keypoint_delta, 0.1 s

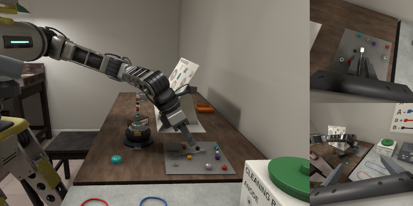R -199 33 287, 71 38 59, 67 -9 -74, 110. L 112 294 630, 51 86 4, 8 0 -100, 20. Base. Camera 346, 0 27 96, 100 0 0

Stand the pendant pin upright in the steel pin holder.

R500500500500500500500500500 L506507494499502508494502507 B500500500
